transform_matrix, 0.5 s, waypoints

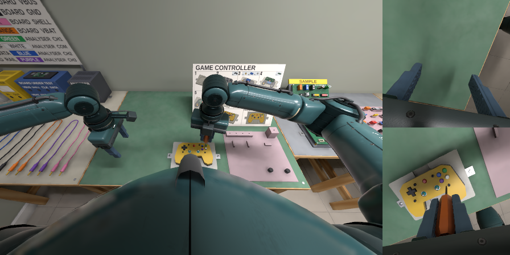R 370 -59 137, 1 0 -100, -25 -97 -1, 19. L 349 256 128, 0 0 -100, -100 2 0, 74. Base. Head 0 52. Camera 105 0 535, 62 0 -78, -1 -100 0
right matrix: 0.969 -0.246 0.006 0.370 -0.246 -0.969 0.004 -0.059 0.005 -0.005 -1.000 0.137; gripper: 0.019
left matrix: -0.018 -1.000 0.004 0.349 -1.000 0.018 0.000 0.256 0.000 -0.004 -1.000 0.128; gripper: 0.074
base: 0.000 0.000 0.000
head: -0.006 0.900

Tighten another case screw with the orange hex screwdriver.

right matrix: 0.649 0.761 0.003 0.377 0.760 -0.649 0.012 -0.054 0.011 -0.006 -1.000 0.139; gripper: 0.000
